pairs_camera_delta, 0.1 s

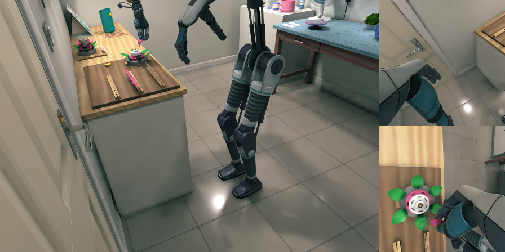R -299 -556 1611, 7 97 -24, 42 19 89, 0, tips 21 49 153, 34 67 154, 9 66 154. L 45 -256 819, 34 70 63, 85 -51 12, 119, tips 22 14 152, 30 -130 154, 6 -130 154. Base. Camera 1398, -7 -83 -56

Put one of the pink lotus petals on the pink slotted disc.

R: position x=+12 y=-10 z=+21 rotation rx=+2.5 ry=+13.4 rz=+8.5 grip=+1 thumb thumb_x=+1 thumb_y=+5 thumb_z=-1 index index_x=-1 index_y=-2 index_z=+0 middle middle_x=+0 middle_y=-3 middle_z=-1 | L: position x=+0 y=+1 z=+1 rotation rx=+0.0 ry=+0.1 rz=-0.1 | base forward=+0 left=+0 turn_left=+0.0
